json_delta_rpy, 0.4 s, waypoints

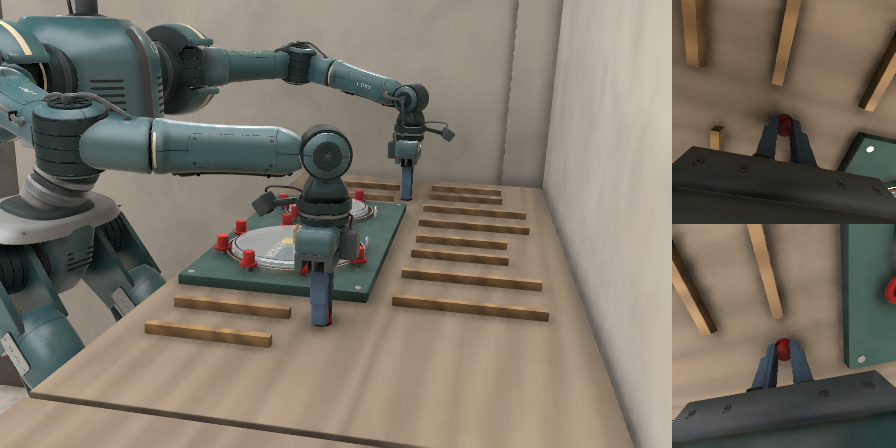R 601 -194 16, 0 0 -100, -26 97 0, 18. L 449 507 16, 1 0 -100, 26 -97 0, 17. Base. Camera 988 -949 372, -42 86 -27, 89 45 3

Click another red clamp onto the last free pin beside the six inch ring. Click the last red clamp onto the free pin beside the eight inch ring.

{"right": {"position": {"x": 0.1, "y": 0.7, "z": 8.5}, "rotation": {"roll": 0.1, "pitch": 0.1, "yaw": 0.0}, "grip": 0.00}, "left": {"position": {"x": 0.0, "y": 0.0, "z": 7.0}, "rotation": {"roll": 0.0, "pitch": 0.1, "yaw": 0.0}, "grip": 0.00}, "base": {"forward": 0.0, "left": 0.1, "turn_left": 0.0}}
